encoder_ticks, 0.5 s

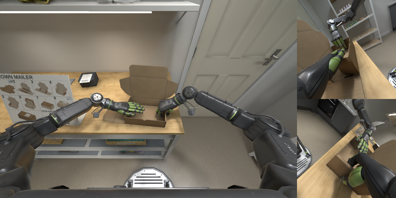R joints 55 42 -67 95 98 -62 -55, 439 -89 888, 2 10 -99, -8 99 10, 13, tips 17 25 125, 22 53 122, 6 53 122, -11 46 60, -22 43 50. L joints 51 47 -69 84 125 -57 -72, 437 120 869, -14 -37 -92, -11 93 -36, 28, tips 49 -106 74, 27 -144 97, 5 -153 102, -18 -145 97, -40 -123 85. Torso joints 456. Base. Head 0 48. Camera 98 0 1423, 67 0 -74, 0 -100 0
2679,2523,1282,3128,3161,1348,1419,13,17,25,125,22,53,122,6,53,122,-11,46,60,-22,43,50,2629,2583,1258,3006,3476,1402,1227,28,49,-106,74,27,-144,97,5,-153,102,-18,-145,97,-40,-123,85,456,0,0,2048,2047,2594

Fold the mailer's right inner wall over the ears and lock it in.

2646,2519,1286,3099,3182,1367,1383,0,18,53,117,22,53,122,6,53,122,-11,45,60,-22,42,51,2628,2582,1257,3004,3475,1402,1224,29,50,-106,74,27,-144,97,5,-154,102,-18,-144,97,-40,-123,85,455,0,0,2048,2047,2593
